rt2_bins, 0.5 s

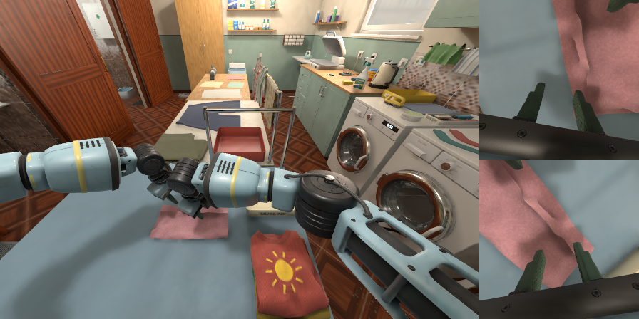R 512 122 862, 20 -5 -98, 87 -44 20, 43. L 573 228 862, 17 -14 -98, -87 45 -21, 43. Base. Head 0 39. Camera 188 0 1348, 78 0 -63, 0 -100 0

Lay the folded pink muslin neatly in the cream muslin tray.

0 107 140 131 140 136 59 143 129 117 130 131 143 57 143 128 128 128 128 128
